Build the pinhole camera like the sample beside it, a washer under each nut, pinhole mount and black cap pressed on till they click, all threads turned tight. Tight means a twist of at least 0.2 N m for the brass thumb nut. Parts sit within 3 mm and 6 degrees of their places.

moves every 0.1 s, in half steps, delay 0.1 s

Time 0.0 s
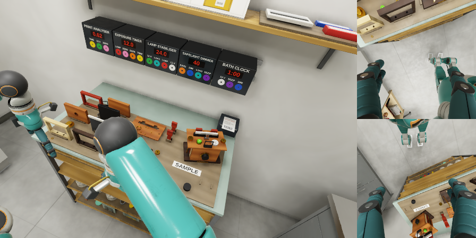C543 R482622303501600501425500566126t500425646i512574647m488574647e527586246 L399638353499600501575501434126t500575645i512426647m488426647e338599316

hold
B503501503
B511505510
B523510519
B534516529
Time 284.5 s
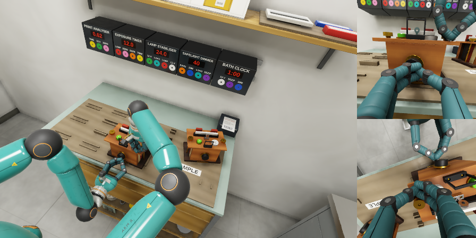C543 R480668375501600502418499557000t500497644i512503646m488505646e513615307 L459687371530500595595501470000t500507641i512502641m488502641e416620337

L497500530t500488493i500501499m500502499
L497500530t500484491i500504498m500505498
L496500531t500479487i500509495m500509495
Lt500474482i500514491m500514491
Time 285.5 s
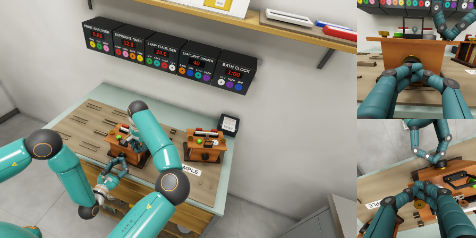C543 R480668375501600502418499557000t500497644i512503646m488505646e513615307 L460687372531500595595501469000t500506639i512504639m488504639e416620337

Lt500474485i500513493
L492498536t500475485
Lt500476486i500512493
Lt500478488i500510494m500511494
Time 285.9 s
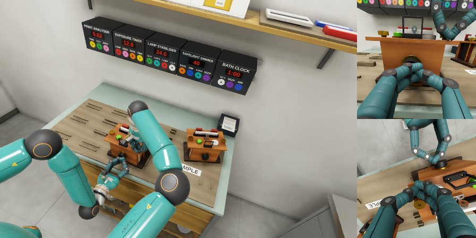C543 R480668375501600503418499557000t500497644i512503646m488505646e513615307 L461687372531500595595501469000t500506639i512504640m488504640e416620337

Lt500479489i500509495m500510495
L493498530t500481491i500507496m500508496
L497500522t500482491i500506497m500507496
L500500513t500483492i500506497m500507496
L498502501500500500500t500485493i500505498m500506497
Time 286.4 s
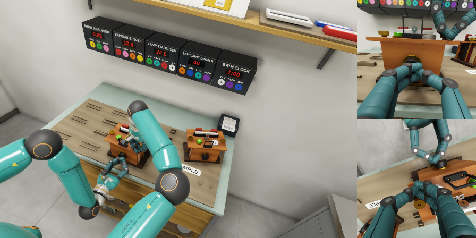C543 R480668375501600502418499557000t500497644i512503646m488505646e513615307 L461687372530500595595501470000t500506640i512503640m488503641e416621337

L496502495t500488494i500504498m500505498
L491500492t500506504i500488505m500488505
L488498491499502498500t500506504i500488505
L486496498
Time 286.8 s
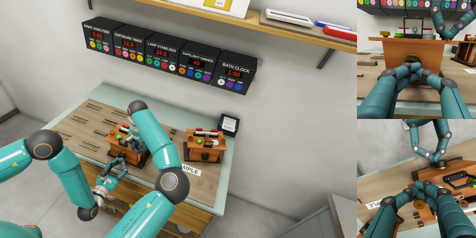C543 R480668375501600502418500557000t500497644i512503646m488505646e513614307 L460687370530500595595502470000t500506642i512500642m488500642e416621336

L487498502
L494500502m500498501
hold
hold
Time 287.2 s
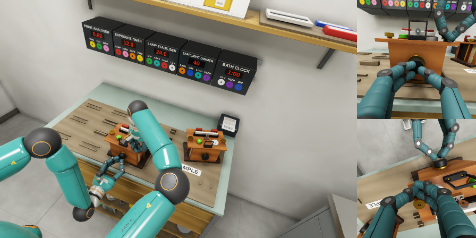C543 R480668375501600502418500557000t500497644i512503646m488505646e513614307 L457686370532500595595501468003t500511645i512490646m488491646e415619337

hold
L502502509
L504502515500502500500
L505502516
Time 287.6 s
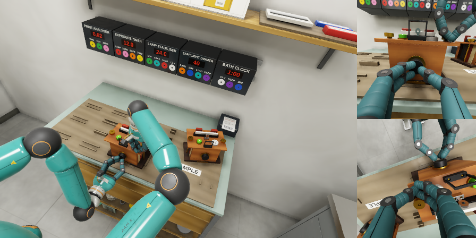C543 R480668375501600502418500557000t500497644i512503646m488505646e513614307 L457686371532500595595501468004t500511645i512490646m488490647e415619337

L506502515
L507500520
L508500524
L508500527
